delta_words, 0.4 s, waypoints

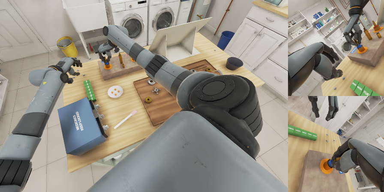R -257 526 638, -11 99 4, -99 -11 8, 2, tips 17 37 123, 24 57 124, 6 54 124, -14 43 56. L -389 486 510, 4 88 46, -8 47 -88, 32, tips 17 -23 124, 26 -71 125, 6 -71 124, -15 -71 121. Base. Head -40 57. Camera 634, 0 83 55, 100 0 0

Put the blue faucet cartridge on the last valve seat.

R down 5 cw 9 close 2t502516494i499488495m500496498r500499501 L open 1t500500500i500500500m500501500r500500500 B500500500
